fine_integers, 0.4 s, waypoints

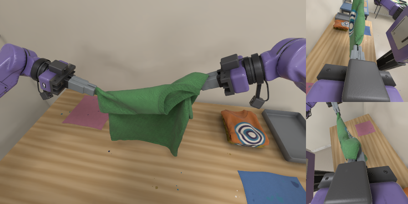R 476 -62 429, 18 84 -52, 98 -21 0, 7. L 448 245 398, -1 -92 -39, -100 1 1, 2. Base. Head 8 44. Camera 131 12 680, 71 10 -69, 14 -99 0
47629,-6176,42908,-17889,-14530,-10059,683,44798,24539,39808,14896,-14963,9846,213,0,0,0,1382,7673

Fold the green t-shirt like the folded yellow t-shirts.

46969,-6114,47443,-18151,-15228,-9385,707,44995,20894,33011,14268,-14327,10349,297,0,0,0,1382,7673
